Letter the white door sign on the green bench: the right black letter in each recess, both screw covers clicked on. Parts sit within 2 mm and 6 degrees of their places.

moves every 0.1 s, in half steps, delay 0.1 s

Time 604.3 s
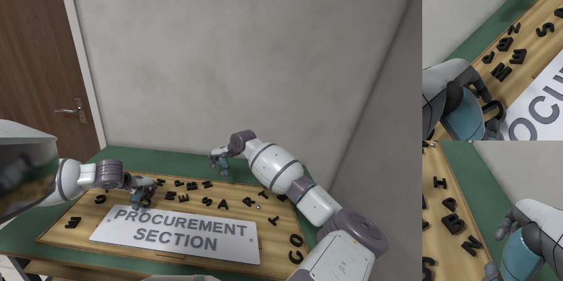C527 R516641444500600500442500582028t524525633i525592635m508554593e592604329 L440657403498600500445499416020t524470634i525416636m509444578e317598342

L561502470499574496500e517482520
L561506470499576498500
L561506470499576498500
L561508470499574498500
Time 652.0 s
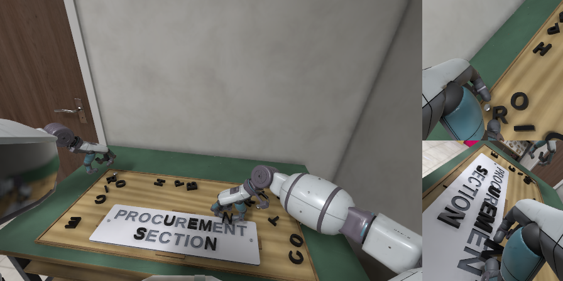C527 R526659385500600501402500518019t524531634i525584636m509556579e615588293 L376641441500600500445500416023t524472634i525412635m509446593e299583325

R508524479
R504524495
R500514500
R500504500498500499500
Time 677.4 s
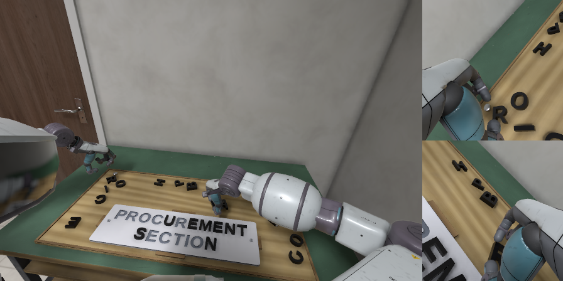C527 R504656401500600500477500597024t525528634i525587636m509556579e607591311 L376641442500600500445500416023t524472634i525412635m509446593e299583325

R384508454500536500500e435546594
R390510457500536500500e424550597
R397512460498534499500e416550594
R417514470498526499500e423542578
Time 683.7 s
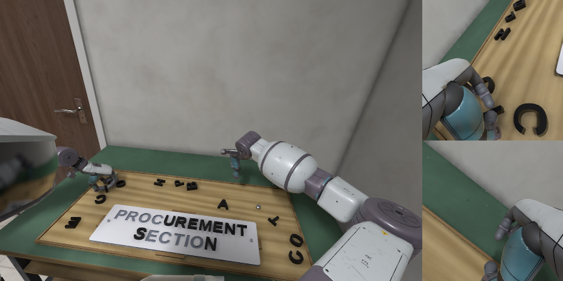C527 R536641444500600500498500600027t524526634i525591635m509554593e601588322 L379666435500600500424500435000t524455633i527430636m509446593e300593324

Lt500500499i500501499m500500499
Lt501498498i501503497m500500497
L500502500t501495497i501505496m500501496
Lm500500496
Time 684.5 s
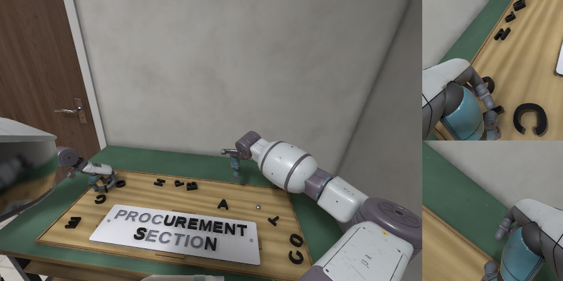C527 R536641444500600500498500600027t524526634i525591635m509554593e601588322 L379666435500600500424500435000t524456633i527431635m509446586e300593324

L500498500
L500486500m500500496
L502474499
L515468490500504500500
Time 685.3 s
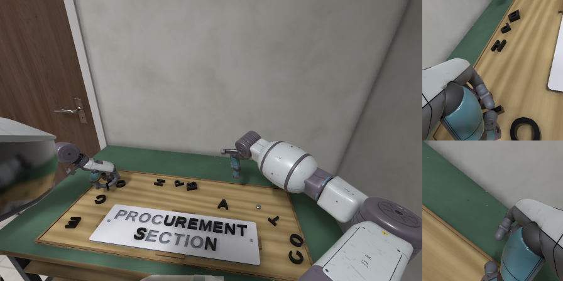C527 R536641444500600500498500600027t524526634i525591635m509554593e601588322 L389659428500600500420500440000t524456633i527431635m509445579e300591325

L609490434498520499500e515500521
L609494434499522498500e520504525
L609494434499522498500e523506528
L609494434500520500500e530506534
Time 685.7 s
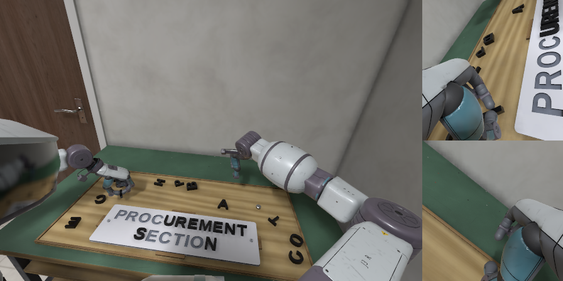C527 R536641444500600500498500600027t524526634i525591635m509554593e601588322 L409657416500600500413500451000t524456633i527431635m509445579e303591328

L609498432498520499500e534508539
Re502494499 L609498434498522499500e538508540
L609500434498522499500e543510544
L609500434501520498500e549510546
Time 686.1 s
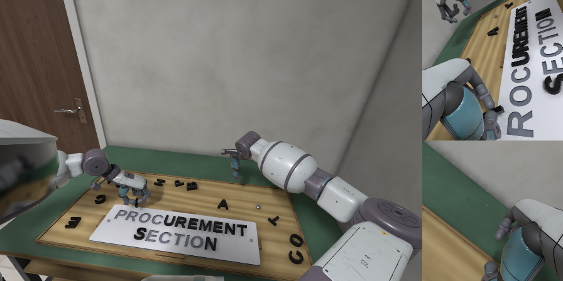C527 R536641444500600500498500600027t524526634i525591635m509554593e601587322 L434656400499600500405499467000t524456633i527431635m509445579e312593338

L609504432499520498500e555514547
L609504432499520498500e563516550
L609506432500522500500e568516551
L607508433500522500500e575518551
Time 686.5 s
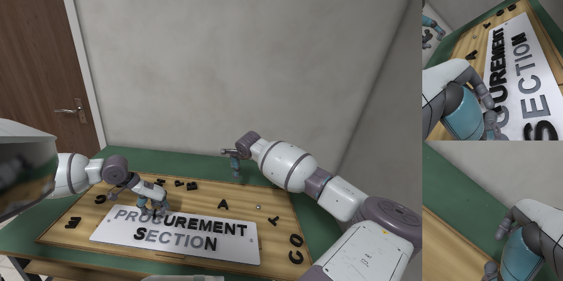C527 R536641444500600500498500600027t524526634i525591635m509554593e601587322 L454657387500600500402500480000t524456633i527431635m509445579e321595346

L607506433499520498500e580518548
L601506438499518498500e579516544
L589508445500516500500
L564508460500512500500
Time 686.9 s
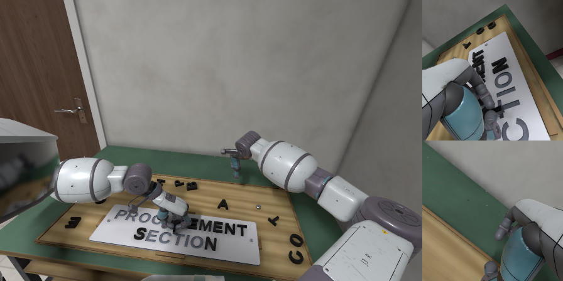C527 R536641444500600500498500600027t524526634i525591635m509554593e601587322 L476658373500600499400500495000t524456633i527431635m509445579e338598357

L541510474501508498500
L518514489501504498500
L503518497
L498512499
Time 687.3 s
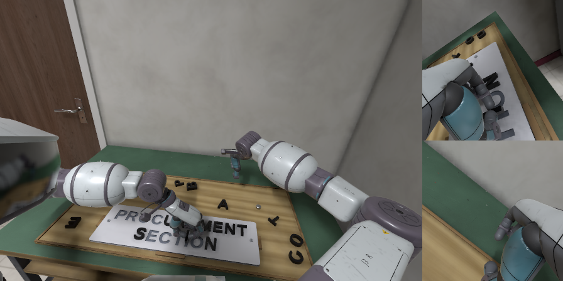C527 R536641444500600500498500600027t524526634i525591635m509554593e601587322 L486661367500600500400500501000t524456633i527431635m509445579e347601361

hold
L500500500
hold
hold
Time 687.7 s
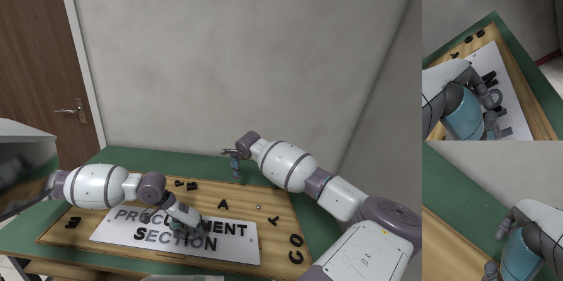C527 R536641444500600500498500600027t524526634i525591635m509554593e601587322 L486662367500600500400500501000t524456633i527431635m509445579e347602360

L500502500
L501502498
L501506498
L501508498500502500500
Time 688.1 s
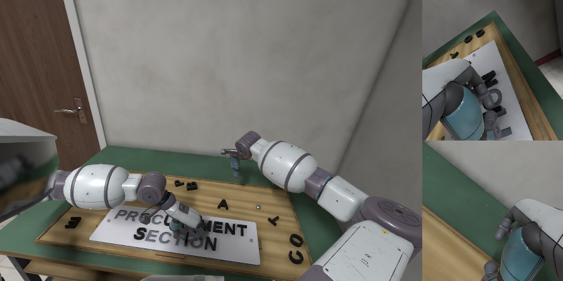C527 R536641444500600500498500600027t524526634i525591635m509554593e601587322 L486663367500600500400500501000t524456633i527431635m509445579e347603360

L500508500
L500506500
hold
L502502501
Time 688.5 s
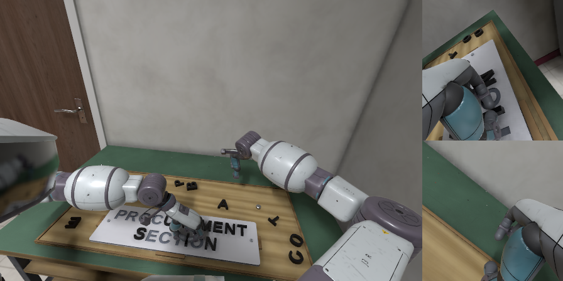C527 R536641444500600500498500600027t524526634i525591635m509554593e601587322 L486664367500600500400500502000t524456633i527431635m509445579e347603360

L499502502
L498502501
L498504499
L499502498
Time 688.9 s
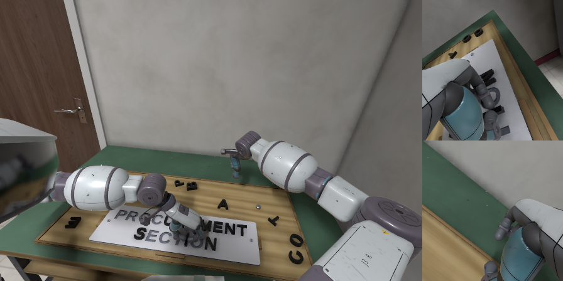C527 R536641444500600500498500600027t524526634i525591635m509554593e601587322 L486664367500600500400500502000t524456633i527431635m509445579e347604360

L501502498
L502502499
L502504501
L500506500
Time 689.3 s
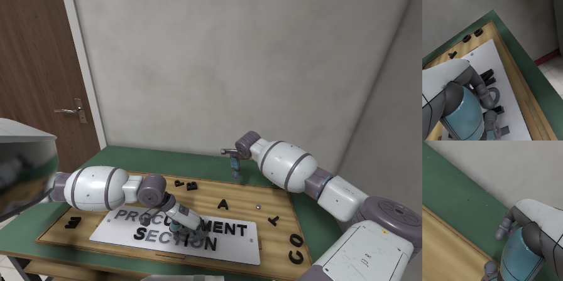C527 R536641444500600500498500600027t524526634i525591635m509554593e601587322 L486665367500600500400500502000t524456633i527431635m509445579e347604360

L500506500
hold
hold
L500502500t500497499i500503499
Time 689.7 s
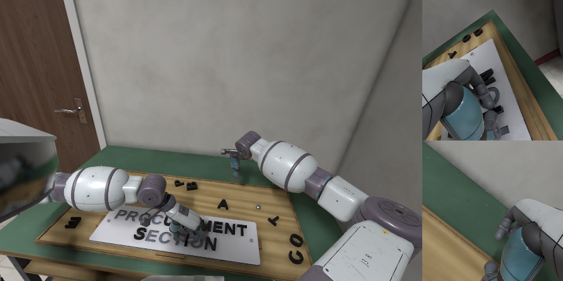C527 R536641444500600500498500600027t524526634i525591635m509554593e601587322 L486665367500600500400500502000t524456633i527431636m509445579e347604360

L500500500t500500501i500501500
Lt500501500i500499500
L500498500
L500486500t500502500i500498500
L500476500500498500500t500503500i499496500m500501503e498480506
L500472500500488500500i499495500m500500507
L500478500500476500500t500501500m500500507
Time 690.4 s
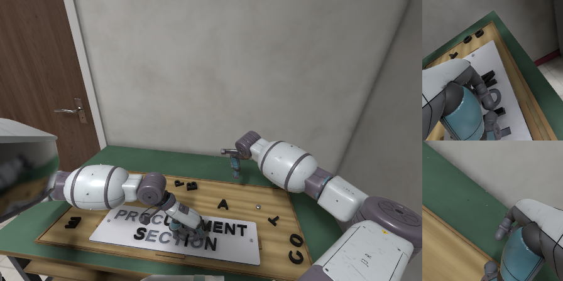C527 R536641444500600500498500600027t524526634i525591635m509554593e601587322 L486662367500600500400500500001t524459633i527428635m509446581e346601361

L498486501500458500500m500500508
L498496501500442500500t500499500m500500507
L498500499500430500500
L498500499500426500500
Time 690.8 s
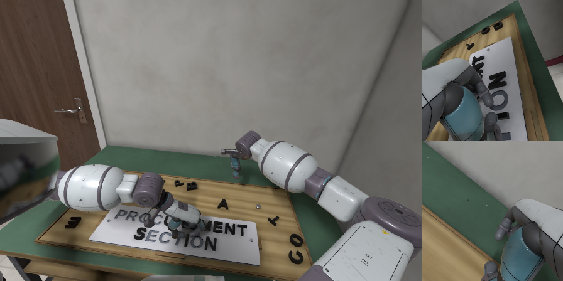C527 R536641444500600500498500600027t524526634i525591635m509554593e601587322 L486659367500600499406500467003t524459633i527425635m509446591e346605359

L499500502502426501500m500500501e530542498
L499502502502426501500m500500501
L500502500501426502500e556540508
L499502498501426502500
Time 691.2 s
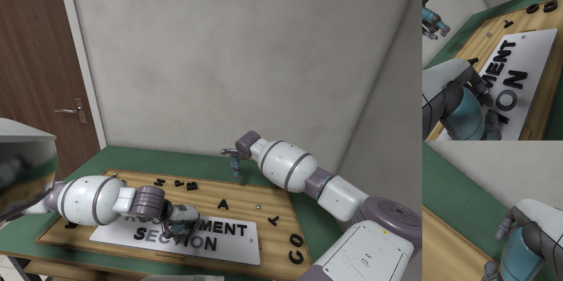C527 R536641444500600500498500600027t524526634i525591635m509554593e601587322 L485659367501600499436500423003t524458633i527425635m509446592e353615359

L501498498501432502500e571532514
L501498498501438502500
L500498500501454502500
L500502500501472504500
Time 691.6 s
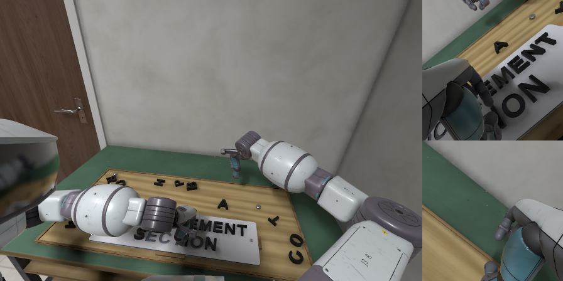C527 R536641444500600500498500600027t524526634i525591635m509554593e601587322 L485658367502600499479500402003t524458633i527425635m509445593e366621361

L498510499501486504500
L498516499
L500512500
hold
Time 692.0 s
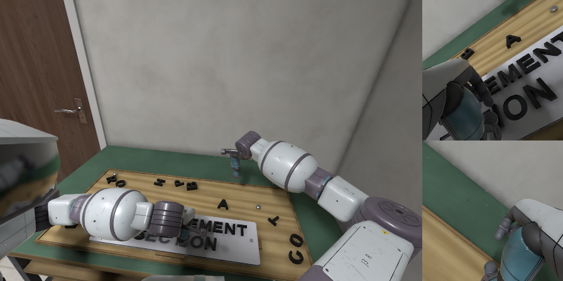C527 R536641444500600500498500600027t524526634i525591635m509554593e601587322 L485660367500600500488500401003t524458633i527425635m509445593e368623360

hold
hold
L499506498
L499512498t500498499i500503499m500500499e496500499
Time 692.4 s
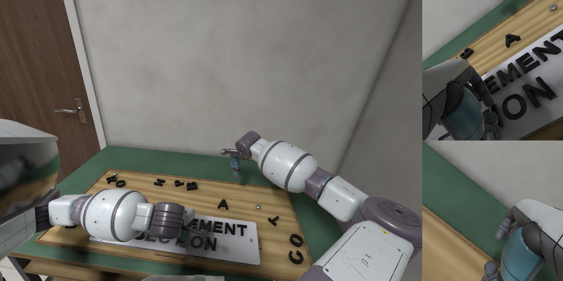C527 R536641444500600500498500600027t524526634i525591635m509554593e601587322 L485661367500600500488500401003t524458633i527425635m509445593e368623360

L501512498t500499500i500502500m500500501
L500508500i500501500m499500500
L500510500t500497499i500502499m500500498
L500510500t500501500i500501500m500500501
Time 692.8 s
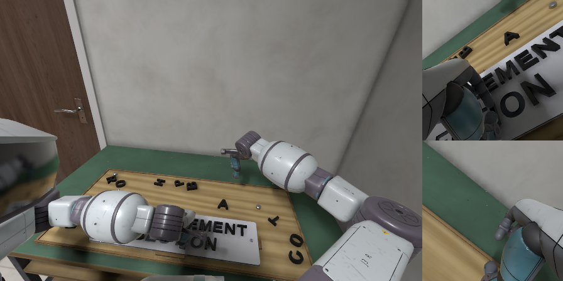C527 R536641444500600500498500600027t524526634i525591635m509554593e601587322 L485663367500600500488500401000t524457633i527427635m508445592e368624360

L500510500t500499499i500502499m500500499
L500510500t501497499i501503499m500500497
L500512500t501495499i501504499
L501514498m500500496
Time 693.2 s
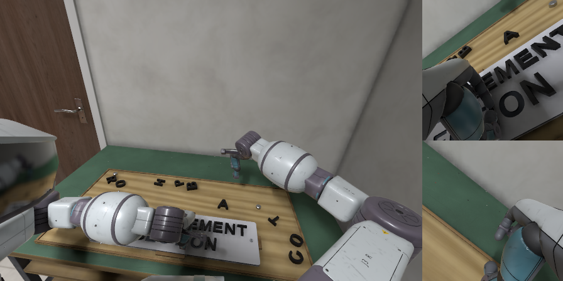C527 R536641444500600500498500600027t524526634i525591635m509554593e601587322 L485664367500600500488500401000t524455632i528430633m509445590e368624360

Lm500500496
Lt500500501i499499502m500500496
L498512499t500501501i499498502m500500496
Li499497502m500500496
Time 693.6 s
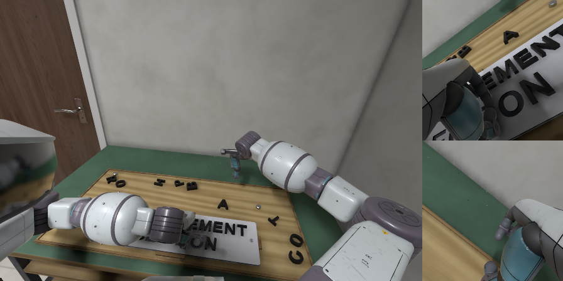C527 R536641444500600500498500600027t524526634i525591635m509554593e601587322 L485664367501600500488500401000t524452631i528432632m509445585e368625360

L498510499t500502502m500500498
L498500499t500503502i499496503m500500502
L498490499t500505502i499494503m500502505
L499476502t500506502i499494503m500500509e502484507
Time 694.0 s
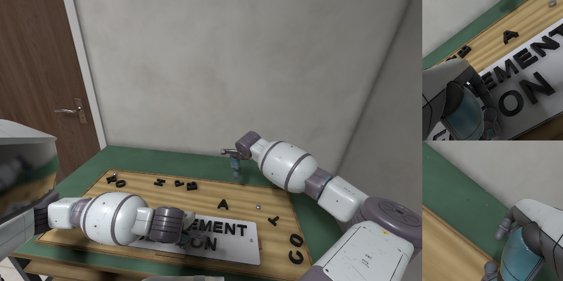C527 R536641444500600500498500600027t524526634i525591635m509554593e601587322 L485664367500600500487500401000t524454632i527429634m509446585e368625360

L501466502i499496501e504480509
L500466500m500499505e504482509
L501474498e502488507
L500482500e503492505
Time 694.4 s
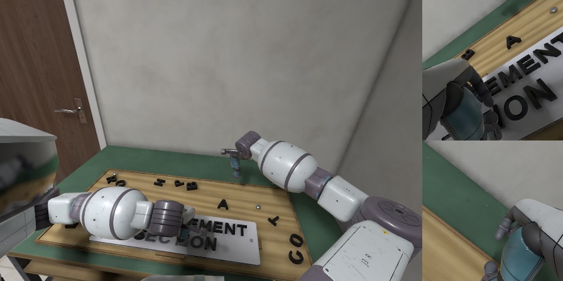C527 R536641444500600500498500600027t524526634i525591635m509554593e601587322 L485657367500600500488500401003t524458633i527425635m509446592e369621361

Le501496502
hold
hold
L495500517500496500500t500501500i500499500
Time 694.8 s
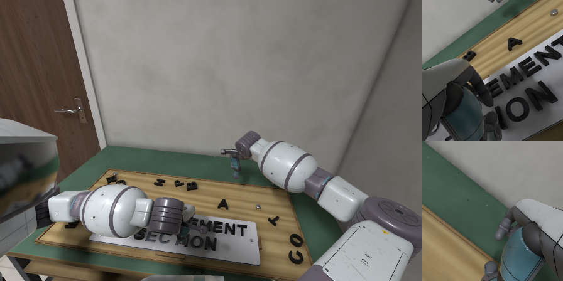C527 R536641444500600500498500600027t524526634i525591635m509554593e601587322 L485656367500600500488500401003t524458633i527425635m509446593e369621362

L491502539500492500500t500505500i500495500
L481506574500486500500t500508501i499492500e480490498
L472506602500480500500t500511501i499490500e477486500
L467502620501478498500t500509501i499492500e480484503
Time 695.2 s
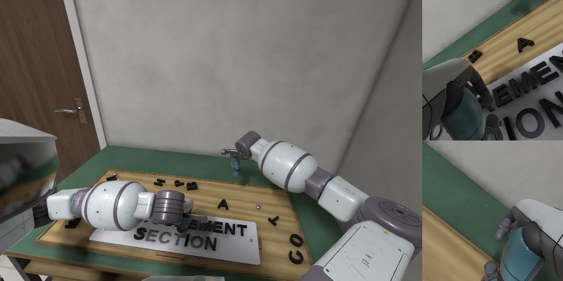C527 R536641444500600500498500600027t524526634i525591635m509554593e601587322 L481657381500600500497500400014t524466634i526417635m509446593e366619361

L469498620501476498500t500506500e486484504
L469496622502476501500t500502499e496484505
L470494625502476501500e502482507
L469502622502476501500e508486509
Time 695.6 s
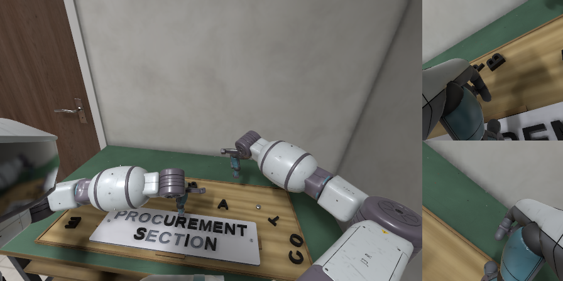C527 R536641444500600500498500600027t524526634i525591635m509554593e601587322 L475656407500600499514499401022t524471633i525413635m509446593e365615363

L468504624502476499500e514486508
L470506625502476499500e520486510
L469508620502476501500e528488512
L471512612502478501500e532490511
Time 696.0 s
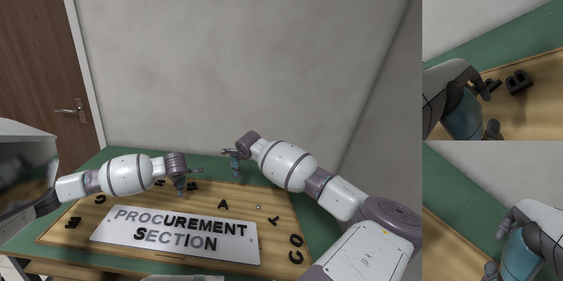C527 R536641444501600500498500600027t524526634i525591635m509554593e601587322 L469658433500600499532499405022t524471633i525412635m509446593e369612365

L475510601504480501500e533490510
L483512574504486501500e527494508
L489518545502490501500e518502503
L494520521
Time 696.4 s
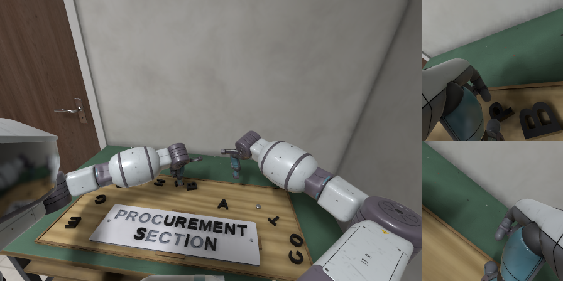C527 R536641444500600500498500600027t524526634i525591635m509554593e601587322 L465660448500600499541499409022t524471633i525412635m509446593e374611367

L498516508
L501514498
hold
hold
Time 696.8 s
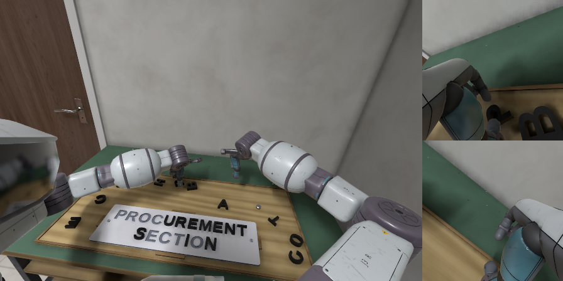C527 R536641444500600500498500600027t524526634i525591635m509554593e601587322 L464663450500600500543500410022t524471633i525412635m509446593e375612366

hold
L502504501
L504508501
L504510501
L502512501
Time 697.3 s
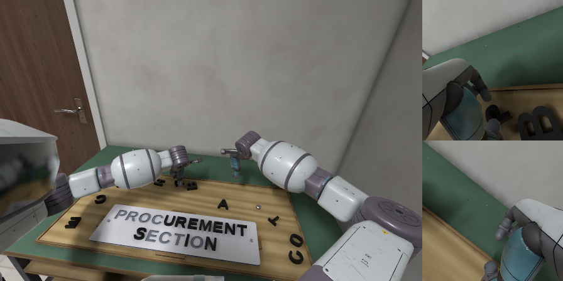C527 R536641444500600500498500600027t524526634i525591635m509554593e601587322 L465664450500600500543500410022t524471633i525412635m509446593e376613366

L500510500
L500508500
hold
hold
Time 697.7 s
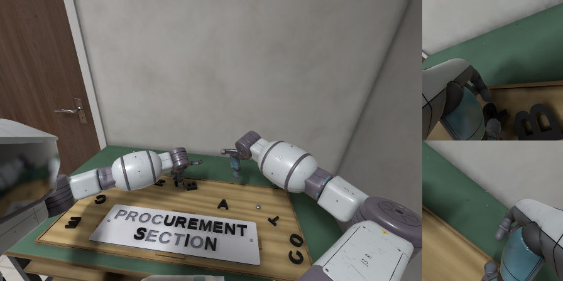C527 R536641444500600500498500600027t524526634i525591635m509554593e601587322 L465666451500600500543500410022t524471633i525412635m509446593e376614366

L500500500
hold
Lt500498500i500502500
Lt500495500i500505500
Li500505500
Li501505500
Lt500501499i500501499
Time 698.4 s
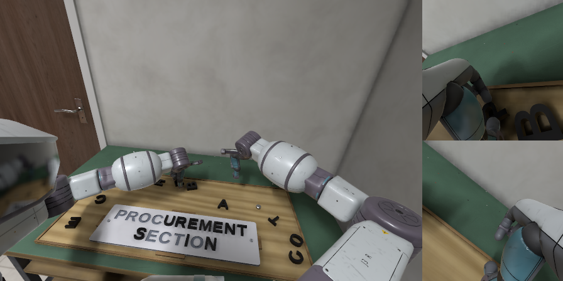C527 R536641444500600500498500600027t524526634i525591635m509554593e601587322 L465666451500600500543500410017t524468634i525416636m509446593e376614366

Lt500499499i500503498m500500498
Lt501496498i501505497m500501496
hold
Lt500494498i501506498m500500496
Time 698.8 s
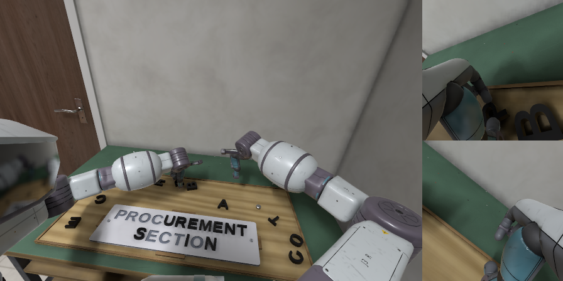C527 R536641444500600500498500600027t524526634i525591635m509554593e601587322 L465666451500600500543500410017t525469633i526416635m509446590e376614366

Lt500495499i501505499m500500496
Lt499497499i500504499m500500496
Lt500498499i500503499m500500496
Lm500499497
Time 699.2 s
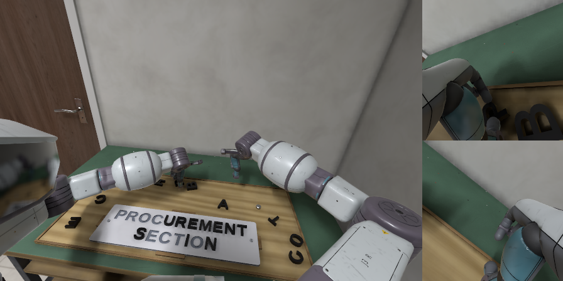C527 R536641444500600500498500600027t524526634i525591635m509554593e601587322 L465666451500600500543500410017t524469634i525416635m509446585e376614366

L500498500
L500488500m500499500
L498474499502502501500
L490466491502512501500
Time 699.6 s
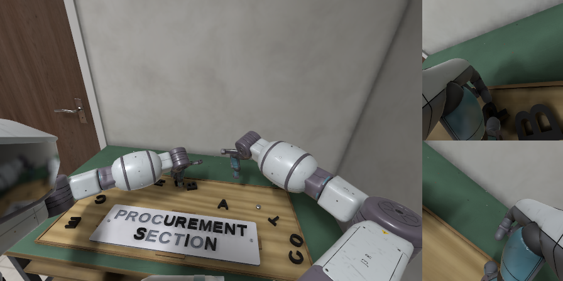C527 R536641444500600500498500600027t524526634i525591635m509554593e601587322 L465665450500600500543500410017t524469633i525416635m509445583e376614366

L480468477500524500500e442482493
L460476459499544498500e400486479
L443484444499564498500t500497499i501504499e369488462
L434490435498574499500i501505499m500500498e354488449
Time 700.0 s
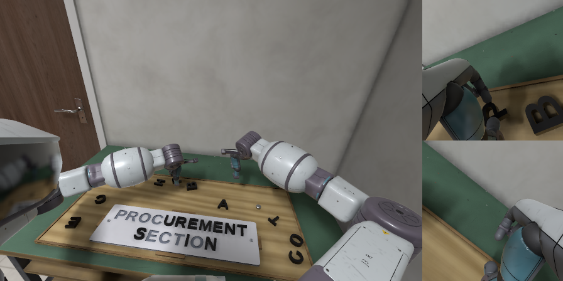C527 R536641444500600500498500600027t524526634i525591635m509554593e601587322 L459658444500600500520500402018t525469633i525416635m509445583e357610362

L432490432499578498500t500496498i501505498m500500497e359484440
L433494430499580498500t500495498i501506498e365482434
L432492432499580498500m500499498e378476431
L433498430499578498500m500499498e392476433
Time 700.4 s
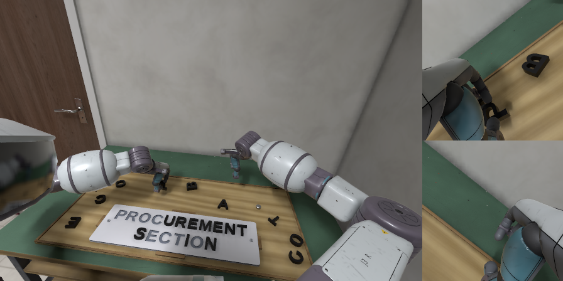C527 R536641444500600500498500600027t524526634i525591635m509554593e601587322 L445656430499600501464501407018t525469634i526416636m509445580e330606349

L432498432497578497500
L436502433497576497500e423468444
L439500438497574497500e437466450
L439504438496572499500e450478456
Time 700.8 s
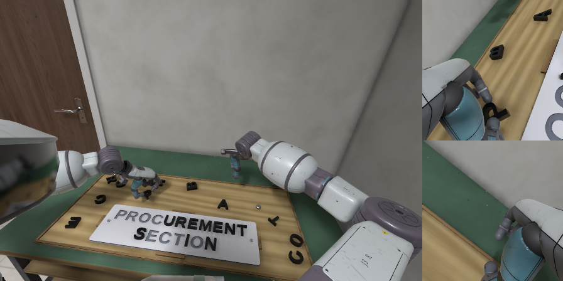C527 R536641444500600500498500600027t524526634i525591635m509554593e601587322 L432657416500600501420501440018t524469634i526416636m509444579e313600337

L439508438496572499500
L441512439496570499500
L443510444496566499500
L455510454498554499500
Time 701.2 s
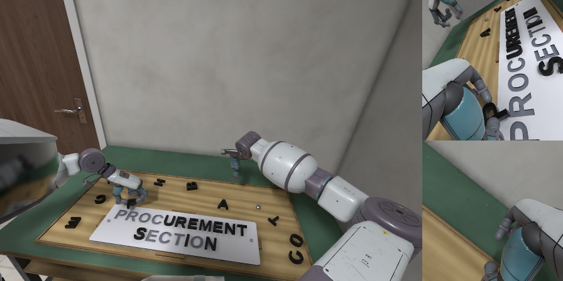C527 R536641444500600500498500600027t524526634i525591635m509554593e601587322 L419658403500600501401501487018t524469634i526416636m509444579e306600330

L470510468498538501500
L482514482498522501500
L493518494e503500503
L499518498i500505498
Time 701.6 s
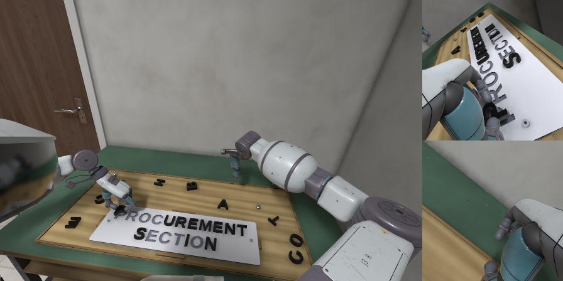C527 R536641444500600500498500600027t524526634i525591635m509554593e601587322 L414660397501600501401501511018t524469634i526416636m509444579e305601328

L500508500498500501500t500497499i500503499
L500502500t500498499m500501502
Lm500501503
Lm500501504
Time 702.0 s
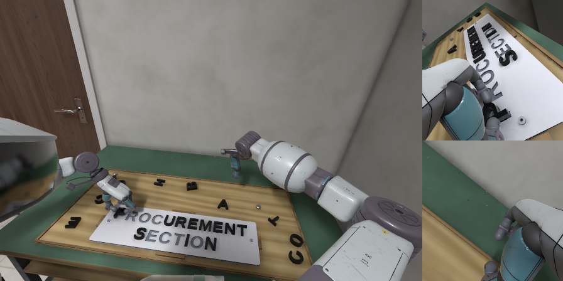C527 R536641444500600500498500600027t524526634i525591635m509554593e601587322 L414662397500600499401500511018t524469634i525416636m509444579e305601328

hold
hold
L502502501500502500500
L502506501
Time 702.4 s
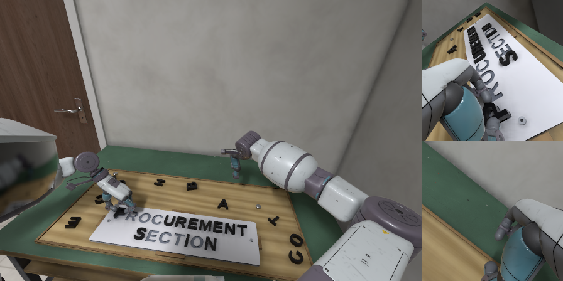C527 R536641444500600500498500600027t524526634i525591635m509554593e601587322 L414662397500600499401500511017t524469634i525416636m509445583e305601328

L500510500
L500514500
L500512500
hold
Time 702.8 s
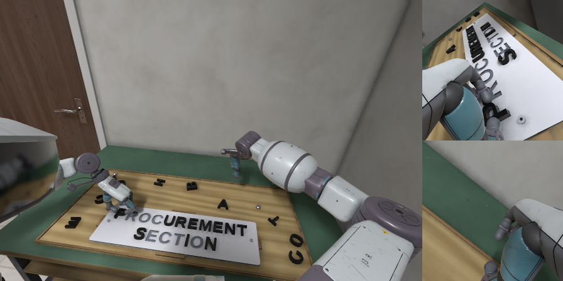C527 R536641444500600500498500600027t524526634i525591635m509554593e601587322 L414664397500600499401500512017t525469634i525416636m509445583e306602329

hold
L500504500t500497499i501504499
L500506500t500495498i501506498m500500499
Lt500494498m500499497
L500506500t500493498i501508497
Lt500492497i501509496m500499497
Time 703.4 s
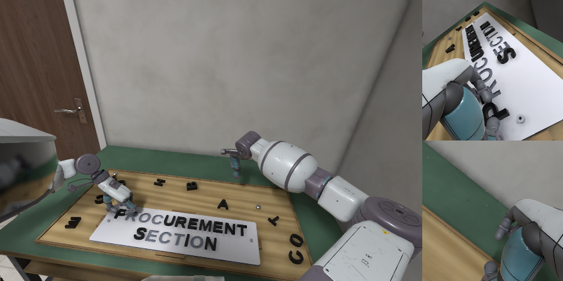C527 R536641444500600500498500600027t524526634i525591635m509554593e601587322 L414665397500600499401500512018t525468633i526416636m509444581e306602329

Lt501491497i502510496
Lt500492497i501508497
L500504500t500497499i500503499m500500501
L500502500t500501500i500499500
hold
L500498500t500502500i500499500
L500486500t500502500i500498500
L498474499t500504500i499496500
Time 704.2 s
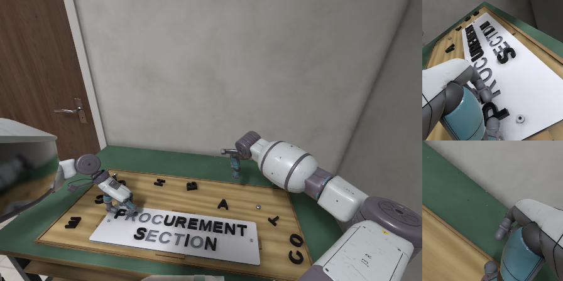C527 R536641444500600500498500600027t524526634i525591635m509554593e601587322 L414665397500600499401500512020t524470633i526415635m509444580e306602329

L488470497501510498500t500506500i499493500m500501506
L475474493500524500500m500502509
L456482487500542500500t500502500m500501509
L439490482500558500500m500500506e501488504
